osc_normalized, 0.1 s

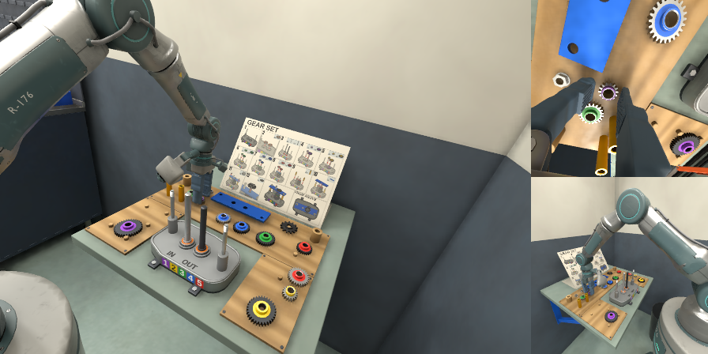R 587 -173 23, -9 2 -100, -97 23 10, 39. Base. Camera -104 -390 503, 89 0 -45, 8 -98 16

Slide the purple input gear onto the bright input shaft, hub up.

[0.003, -0.003, -0.016, 0.000, 0.000, 0.000, 0.13, 0.000, 0.000, 0.000]
